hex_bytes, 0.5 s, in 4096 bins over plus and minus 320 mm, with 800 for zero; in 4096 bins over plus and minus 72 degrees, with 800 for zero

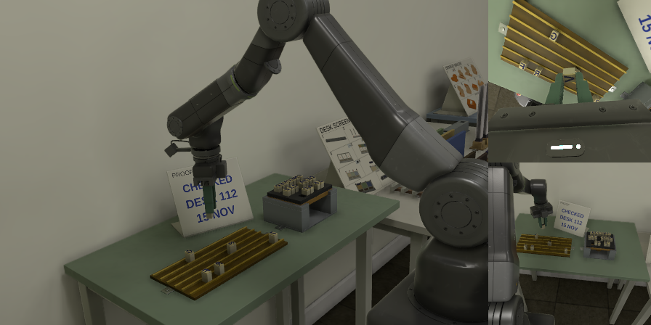R -112 466 1142, 0 100 0, 13 0 99, 19. Base. Camera 609, -2 30 95, 100 6 0

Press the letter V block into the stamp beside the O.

5BFA5778A8037F7DE7FFF800800800
